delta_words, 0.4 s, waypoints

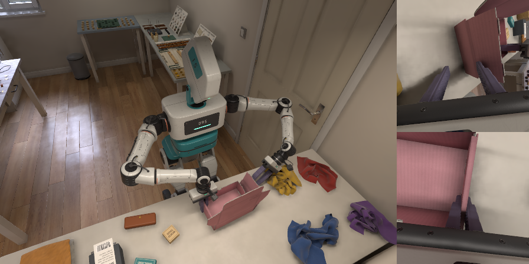R 50 1038 516, 5 99 -10, -90 0 -44, 9. L 318 992 641, -65 66 -38, -63 -75 -21, 64. Base. Camera 1054, 1 69 72, 100 -2 0

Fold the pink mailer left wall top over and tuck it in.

R right 1 down 1 tipaway 0 close 9 L left 20 down 9 near 4 tipaway 4 ccw 1 tipright 8 close 4 B500500500
